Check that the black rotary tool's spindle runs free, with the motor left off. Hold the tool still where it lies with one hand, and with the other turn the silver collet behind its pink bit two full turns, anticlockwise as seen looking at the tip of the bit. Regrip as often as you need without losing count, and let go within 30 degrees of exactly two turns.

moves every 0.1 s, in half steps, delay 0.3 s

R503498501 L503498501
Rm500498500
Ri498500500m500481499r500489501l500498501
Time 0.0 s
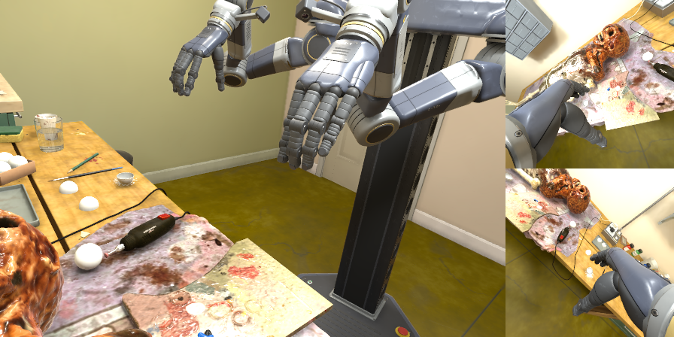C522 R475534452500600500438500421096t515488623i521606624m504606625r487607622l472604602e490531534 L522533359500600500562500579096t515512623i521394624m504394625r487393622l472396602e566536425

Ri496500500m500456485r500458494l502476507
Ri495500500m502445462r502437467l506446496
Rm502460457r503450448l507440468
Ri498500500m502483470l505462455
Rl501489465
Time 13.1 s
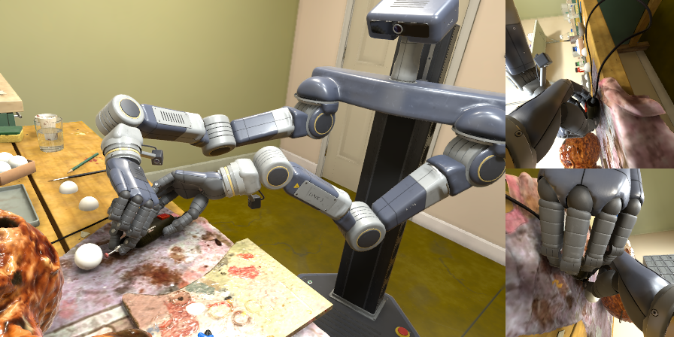C522 R453586370477581446583487445000t514538624i516558626m506544569r490540561l479540555e483568468 L465586388447552433583515446029t514474624i521428625m504431624r488434622l472432609e575602426

hold
hold
Rt501504499i501496499
Rt500501500i500499500m500500501
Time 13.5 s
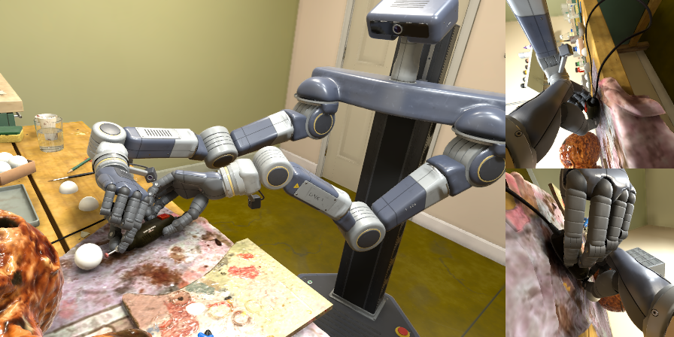C522 R452587370496571430574455451000t515537624i516558626m506544567r490541560l479541554e484576470 L465586388447552433583515446029t514474624i521428625m504431624r488434622l472432609e575602426

Rt500499500i500501500
R504498500503500501500t500498500i499502500
Rt500497500i499504500 Lt504485496
R502498499503500505500t500495500i499505500r500500501
R503496498514498520500t501495500m500500502r500500502l500500502
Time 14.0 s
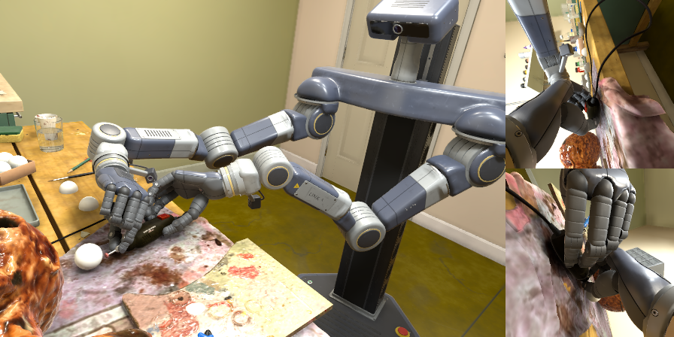C522 R452587370496571430574455451000t514536625i516559626m506544567r490541559l479541554e484576470 L465586388447552433583515446029t514474624i521428625m504431624r488434622l472432609e575602426

R507494496528498537500
R512494493542500554500m500500502r500500502
R514496492551500566500m500500502r500500502l500500502e498434476
R516498491555500570500m500500502r500500502e508426466
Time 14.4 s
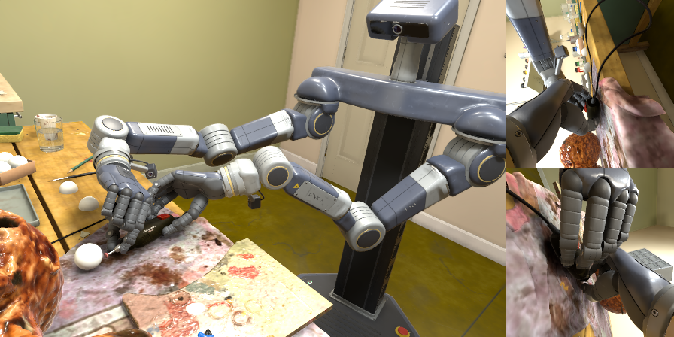C522 R452587370489576436579467448008t515531625i515563626m506544568r490541561l478541555e484574469 L465586388447552433583515446029t514474624i521428625m504431624r488434622l472432609e575602426

R514500492554502568500m500500502r500500502l500500502e520434454
R512500493545502560500m500500502r500500502e525450451
R509502495534502545500m500500502e526464460
R504502500519502526500m500500502l501499501
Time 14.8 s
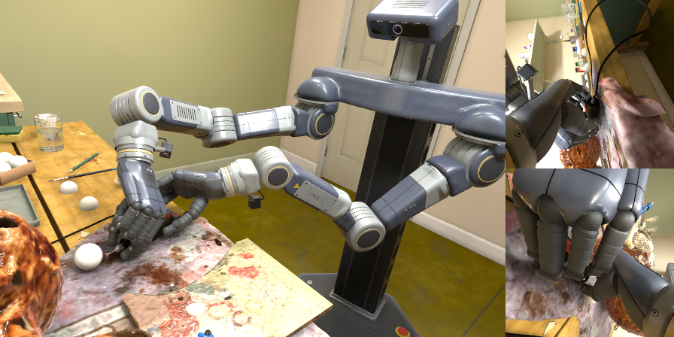C522 R453587369450580467580529448009t515530624i515564626m507544571r490541563l478540557e484561465 L465586388447552433583515446029t514474624i521428625m504431624r488434622l472432609e575602426

Rr500499501
Rm500500501
Rr500499501l500499501
hold
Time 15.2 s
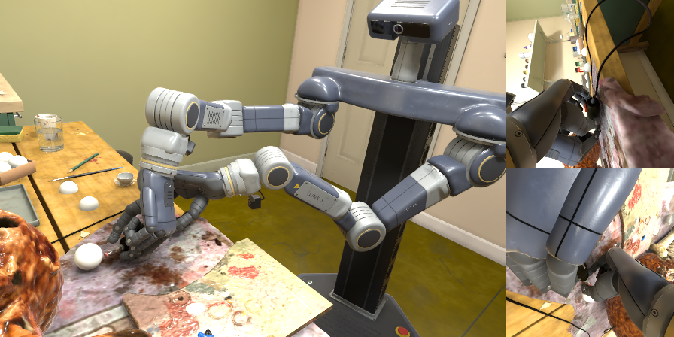C522 R454587369428568485566561456009t515530624i515564626m507544573r490541565l478540559e488552457 L465586388447552433583515446029t514474624i521428625m504431624r488434622l472432609e575602426

hold
hold
R502500499
Ri500500499
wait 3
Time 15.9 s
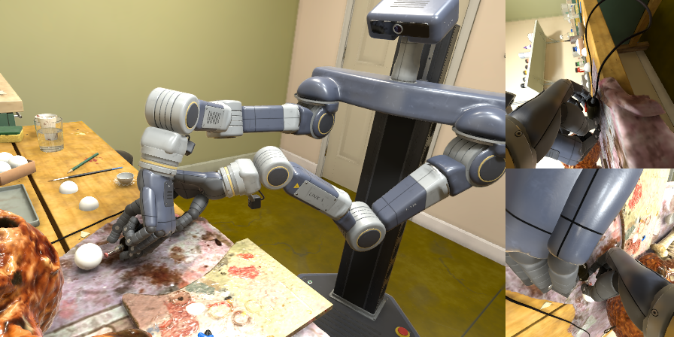C522 R454587369428568484567560456008t515530624i515563626m507544574r490540566l478539560e488553457 L465586388447552433583515446029t514474624i521428625m504431624r488434622l472432609e575602426

Rt500505500i500498501
R501500502
R501500502499500498500t500505500i501496501
Rt500505500i501494500
Rt500505500i501493500
R503500501498500497500t500505500i501493500
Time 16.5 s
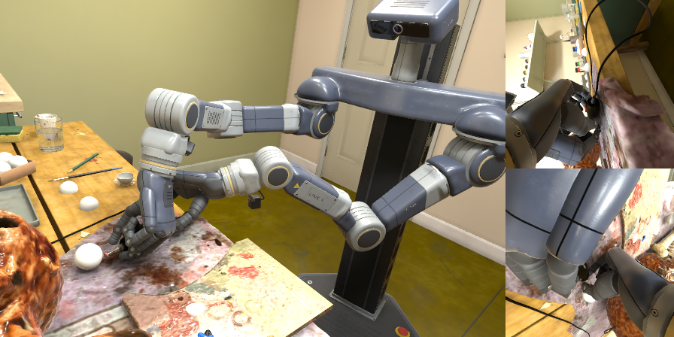C522 R453587369428568484567560456005t515533625i515562626m507544574r490540566l478539560e488553457 L465586388447552433583515446029t514474624i521428625m504431624r488434622l472432609e575602426

R499498503485500481500t500503498i500495498
R496496505472498463500t501506497i501493497m500500497r500500497l501501498
R492496507458498446500t501507497i501495497
R492496509449498434500m500500497r500500497l501501497
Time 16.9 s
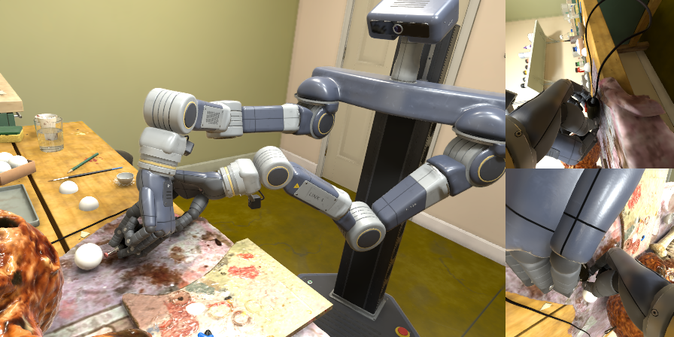C522 R454587369430569484568558455000t515536625i516557627m507544574r490540566l478539560e488553458 L465586388447552433583515446029t514474624i521428625m504431624r488434622l472432609e575602426

R488498511445498430500m500500497r500500497 Lt505485496i499514496
R490500510446500432500m500500497r500500497l500500498e497562523
R493502508454502443500m500500497l500500498e501550513
R496502505466502455500 Lt505483495i500515496
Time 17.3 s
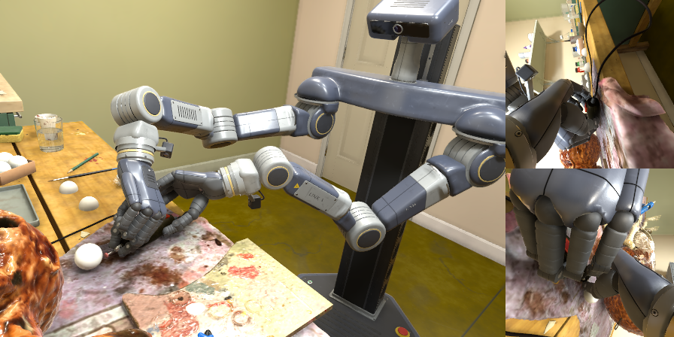C522 R453587370460582460583514445000t515537624i516557626m507544571r490540563l479540557e484563466 L465586388447552433583515446029t514474624i521428625m504431624r488434622l472432609e575602426

R499502503481500474500t501505499i501494498m500500498r500501498l500501498 Lt505481495m500504499
Li500516496
hold
hold
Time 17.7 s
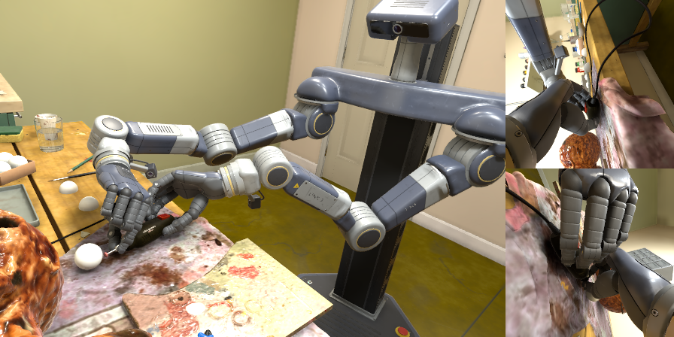C522 R452587370494573432576459450000t515537624i516557626m507544567r490540561l479540555e484574469 L465586388447552433583515446029t514474624i520429625m504431624r488434622l472432609e575602426

Rt500504499i500496499r500501500 Lt505482495
R504498500501500502500t500501500i500499500r500501500
Rt500499500i500501500r500499500
R503500501501500502500t500498500i500502500r500499500
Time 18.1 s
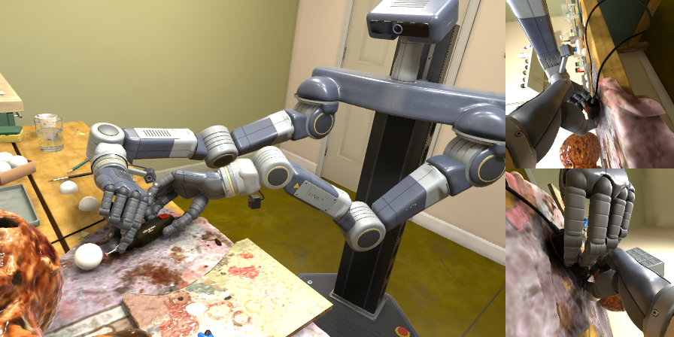C522 R452587370497571430574455451000t515537624i516557625m507544566r490541559l478541553e484575469 L465586388447552433583515446029t514474624i521429625m503431624r488434622l472432609e575602426

Rt500497500i500503500
R503498501503500505500t500496500i499504500
R506496499515500519500t500496500i499504500m500499503r500500502l500500502
R507494496528500537500i499503500m500498504r500498503l500500503
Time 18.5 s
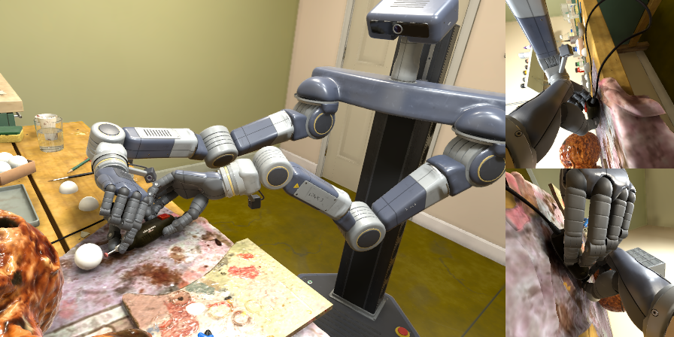C522 R452587370496571430575456451001t515535625i516559626m507544566r490540559l478541553e484575469 L465586388447552433583515446029t514474624i521429625m503431624r488434622l472432609e575602426

R512492493542498554500t500498500m500498504r500498503
R514494492551500566500i500501500m500499503r500500502
R516498491555500570500r500500502l500500502e509428467
R514502492554502568500m499501502e517430453
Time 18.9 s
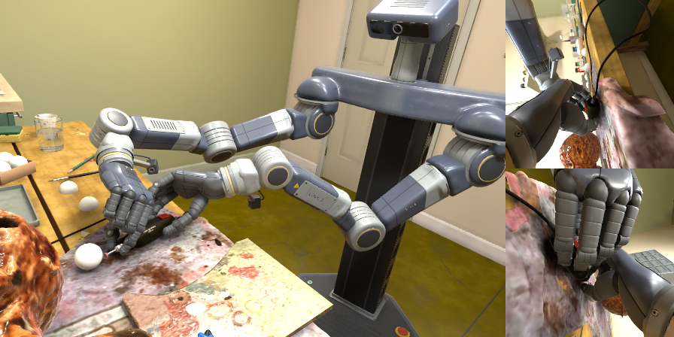C522 R452587370482579442582479446007t515531625i515563626m507542569r490539561l478541556e484572469 L465586388447552433583515446029t514474624i521429625m503431624r488434622l472432609e575602426

R512500493545502560500r500500502e525448454
R509500495533502546500r500501503l501498502e524468461
R505500497519502526500m500501502r500501502e518482471
Rl500499501
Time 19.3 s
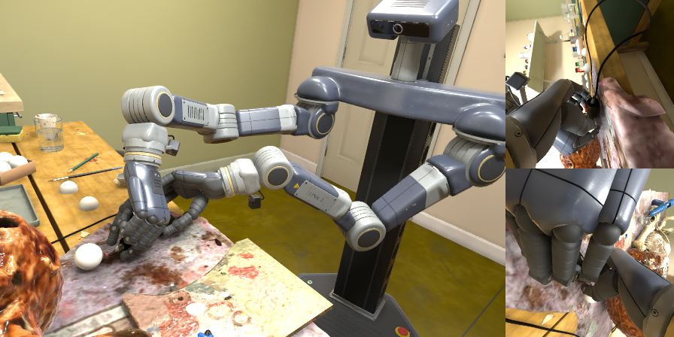C522 R453587369440576475575543450008t515530625i515564626m506542572r490539564l478541558e485557462 L465586388447552433583515446029t515474624i521429625m503431624r488434622l472432609e575602426

R501500502
hold
Rt500505500i500495500
Rt500506500l501500500
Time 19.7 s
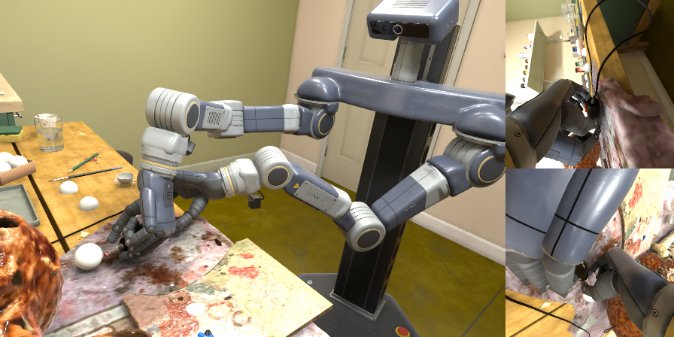C522 R453587369428568485566561456008t515530625i515564626m506543574r490540566l479539559e489552457 L465586388447552433583515446029t514474624i521429625m503431624r488434622l472432609e575602426

R503502501499500498500i500494500
Rt500505500i501494500
Rt500505500i501494500
Rt500502499i500497499
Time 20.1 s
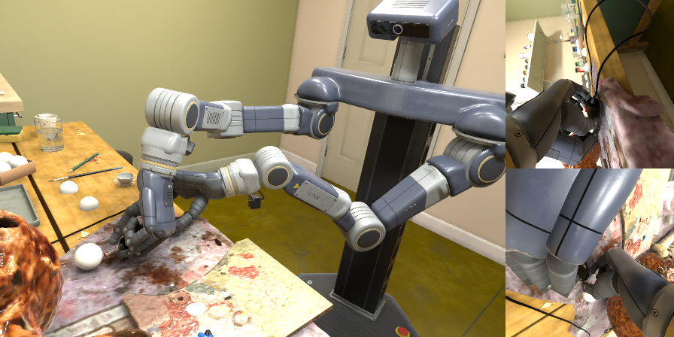C522 R453587369428568485567560456002t515534625i516559626m506543574r490540566l479539559e488553457 L465586388447552433583515446029t514474624i521429625m503431624r488434622l472432609e575602426

R500500500497500495500t501506497i501493497m500500498r500501498l500500499
R498498501485498481500m500500497r500500497l500500497
R496496505472498463500t501508498i501493498m500500497
R493494508458498446500m500500497r500500497l500500497
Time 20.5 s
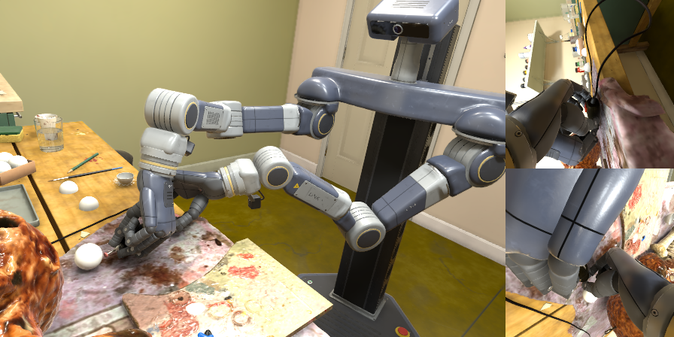C522 R454587369429569484567559456000t515535625i516557626m506543574r490540566l479539559e488553457 L465586388447552433583515446029t514474624i521429625m503431624r488434622l472432609e575602426

R492496509449498434500
R490498510445500430500m500500497r500501497l500501498e487562537
R489500509446500432500
R492502507453500441500m500500497l500501499
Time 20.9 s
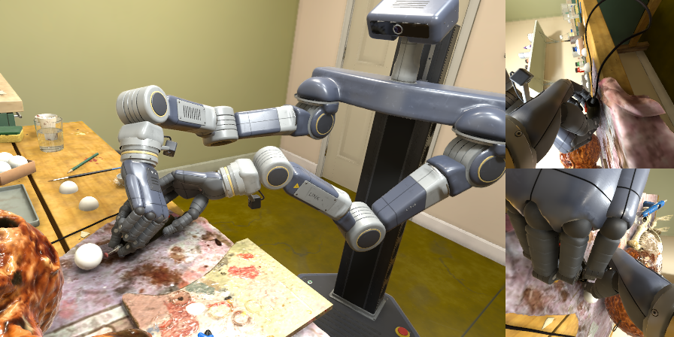C522 R453587370454581464581522446000t515536624i516556626m506544570r490540562l479539556e485559463 L465586388447552433583515446029t514474624i521429625m503431624r488434622l472432609e575602426

R496504505466502455500i501492497r499501499
R499502503482502476500
hold
hold
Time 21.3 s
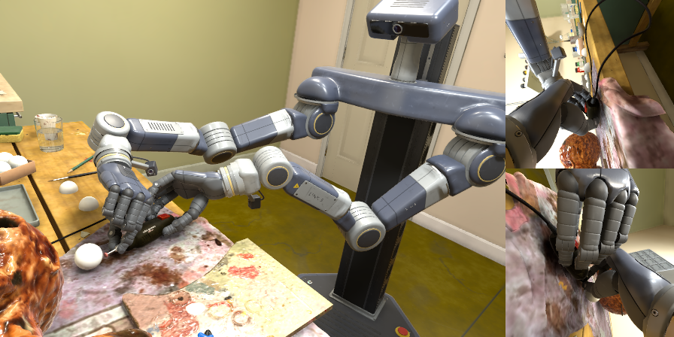C522 R452587370492574433577463449000t515536624i516556626m506544567r490541560l478540554e484572469 L465586388447552433583515446029t514474624i521429625m503431624r488434622l472432609e575602426

R503500501500500500500
Rt501505499i501494499
Rt500502500i500498500
R504500500501500502500t500499500i500501500
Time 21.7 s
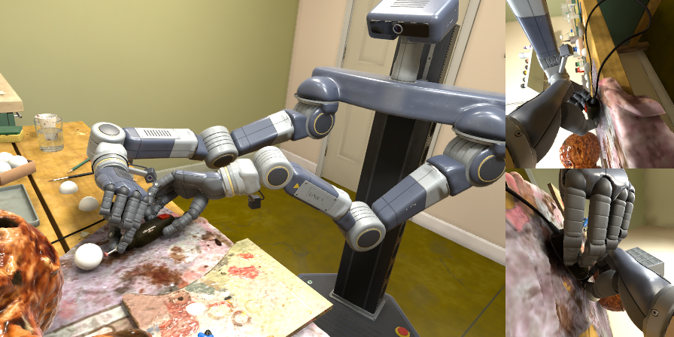C522 R452587370497571430574455451000t515536625i516556626m506544567r490541559l478541554e485575469 L465586388447552433583515445029t514474624i521429625m503431624r488434622l472432609e575602426

Rt500498500i500502499
R502500499501500502500t500497499i500503499
Rt500496500i499504500
R504498500505498504500t500495500i499506500m500500502r500500502l500499502
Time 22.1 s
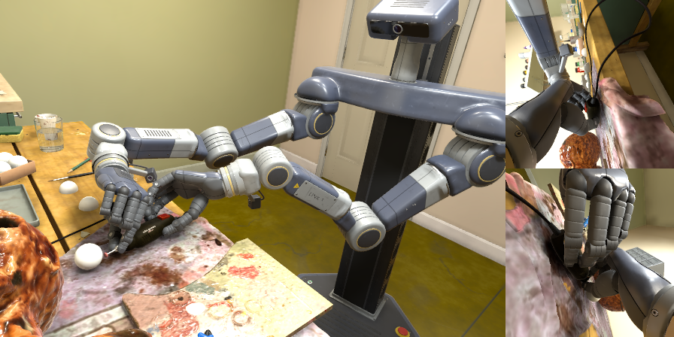C522 R452587370496571430574455451000t515535625i516557626m506544567r490541559l478541554e485576469 L465586388447552433583515446029t514474624i521429625m503431624r488434622l472432609e575602426

R506496499515498519500r500499505l501498503
R507494496528500537500i500503500m500500502
R510492494542500554500i500501500m500500502r500499503l501499502 Lt504483495m501503499
R514494492551500566500m500500502r500500502l500500502e497432479
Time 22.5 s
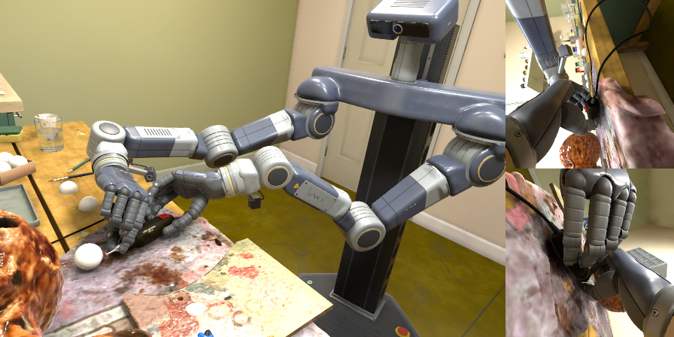C522 R452587370495573432576459450007t514531624i515562626m506544568r490541561l478540555e484575469 L465586388447552433583515446029t514474624i521429625m503431624r488434622l472432609e575602426

R516498491555500570500m500500502r500500502e507424468
R514502492555502570500m500500502
R512500493545502560500m500500502l500500501 Lt505482495i499516496
R510500494533502546500m500500502
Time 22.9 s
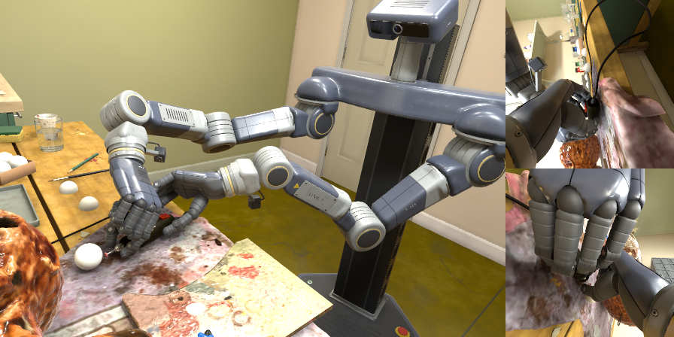C522 R453587370466582454583504445009t515529625i515564626m506544570r490540565l479539558e483565467 L465586388447552433583515446029t514474624i521429625m504431624r488434622l472432609e575602426

R506500499518502524500m500500502
R503500501507500508500m500500502
hold
hold
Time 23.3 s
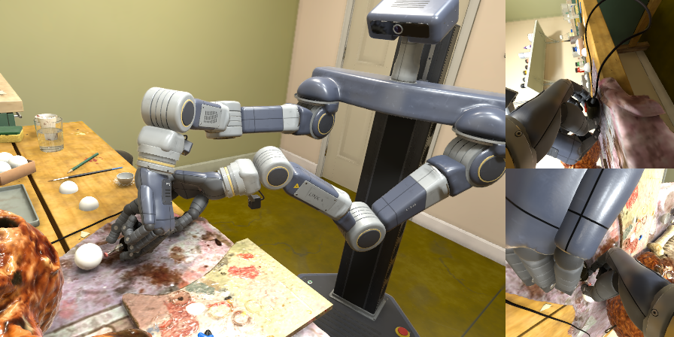C522 R454587369429569484567559455009t515529625i515564625m507543572r490540566l478539559e488553458 L465587388447552433583515446029t514474624i520429625m504431624r488434622l472432609e575602426

Rt500505500i500496500
R502502499499500498500t500506500i500495500
Rt500506500i500495500
R503502501499500498500t501505500i501494500
R503500501t500505500i500494500
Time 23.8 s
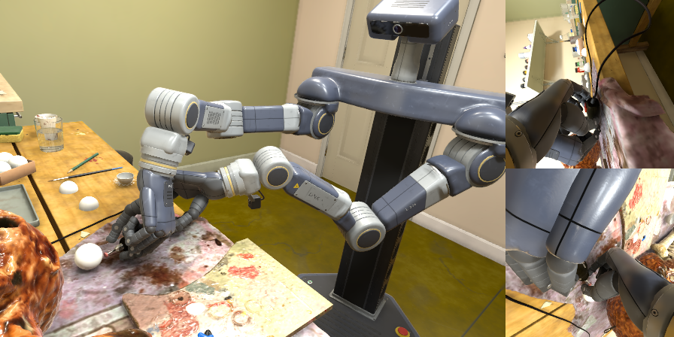C522 R453587369428568485567561456008t515530625i515563626m507543574r490540566l478539559e488553457 L465587388447552433583515446029t514474624i520429625m504431624r488434622l472432609e575602426

R503498501495500496500t500501500i501494500
R499496503485500481500t501504498i501496498
R496496505472498463500t501508497i501494497m500500497r500500497l501501498
R493496508461498446500
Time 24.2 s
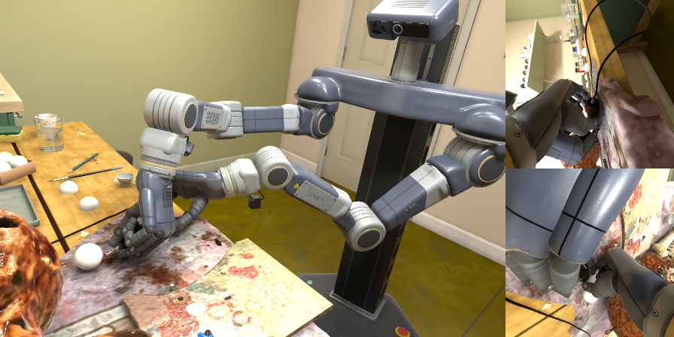C522 R453587369429569484567559456000t515535625i516557626m507543574r490540566l478539559e488553457 L465587388447552433583515446029t514474624i520429625m504431624r488434622l472432609e575602426

R492496509449498434500t501509498i501493498m500500497r500500497l501501497e479552544
R490498510445498430500t501508498m500500497r500500497
R490500510446500432500m500500497l500500498
R492502507453502441500
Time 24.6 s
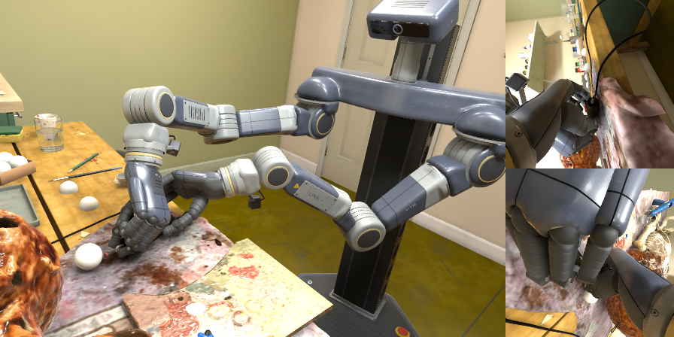C522 R453587369449580469579530447000t514536624i516556625m507543572r490540564l479539558e485559463 L465587388447552433583515446029t514474624i520429625m504431624r488434622l472432609e575602426

R496504505466502455500m500500497r500501498l500501498
R499502503482500476500
R503500501493500492500
hold
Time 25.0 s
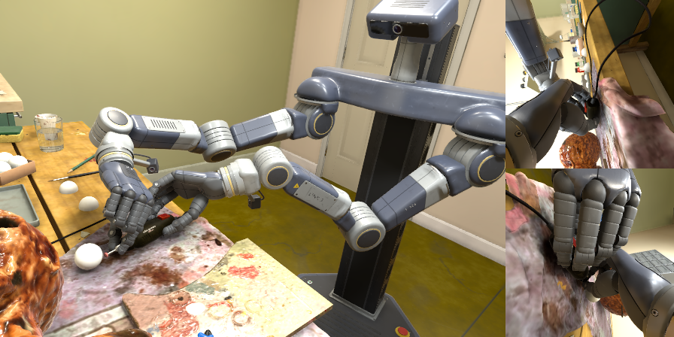C522 R452587370489576436579467448000t514537624i516557626m507544569r490540561l479540555e484572469 L465587388447552433583515446029t514474624i520429625m504431624r488434622l472432609e575602426

hold
R503500501501500502500t501505499i501494499
Rt500502500i500498500
R503498501501500502500t500499500i500501500
